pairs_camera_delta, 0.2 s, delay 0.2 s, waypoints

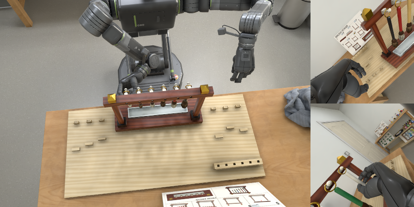R -108 -16 981, 12 88 -45, -99 11 -6, 7, tips 16 38 123, 22 60 124, 4 60 121, -10 40 66, -21 39 60. L 335 -123 1019, 2 40 92, 6 -91 40, 24, tips 15 -27 125, 24 -66 126, 6 -66 125, -10 -40 66, -21 -39 59. Base. Camera 1090, -2 -41 -91

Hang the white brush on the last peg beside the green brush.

R: position x=+0 y=+0 z=+0 rotation rx=+0.7 ry=+0.6 rz=+0.2 grip=+5 thumb thumb_x=+0 thumb_y=-2 thumb_z=+0 index index_x=+0 index_y=+3 index_z=+0 middle middle_x=+0 middle_y=+3 middle_z=+0 ring ring_x=+0 ring_y=+0 ring_z=+0 little little_x=+0 little_y=-1 little_z=+0 | L: position x=-1 y=-1 z=+0 grip=+1 thumb thumb_x=+0 thumb_y=+0 thumb_z=+0 index index_x=+0 index_y=+0 index_z=+0 middle middle_x=+0 middle_y=+0 middle_z=+0 ring ring_x=+0 ring_y=+0 ring_z=-1 little little_x=+0 little_y=+0 little_z=+0 | base forward=+0 left=+0 turn_left=+0.0
